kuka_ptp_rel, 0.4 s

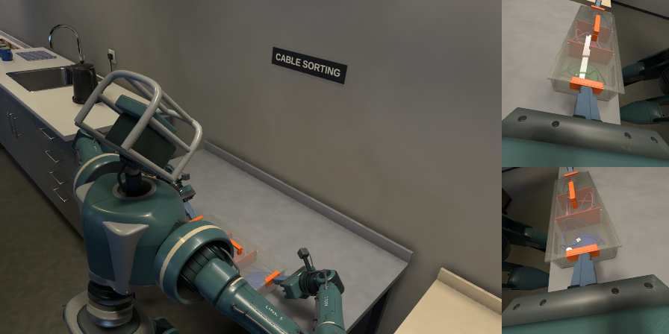R joints 30 76 -50 111 -53 56 -82, 364 -214 69, 1 82 -57, 100 0 1, 0. L joints 91 78 -120 112 -34 45 -96, 358 215 68, 1 -83 -56, -100 -1 -1, 0. Torso joints 359. Base. Camera -323 -706 917, 64 60 -48, 71 -70 7

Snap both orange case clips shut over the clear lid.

R: PTP_REL {A1 -0.15, A2 7.83, A3 4.25, A4 -2.95, A5 9.45, A6 7.50, A7 -5.95}
R: GRIP(40.0)
L: PTP_REL {A1 3.73, A2 7.50, A3 4.04, A4 -3.26, A5 -0.93, A6 13.05, A7 1.45}
L: GRIP(40.0)
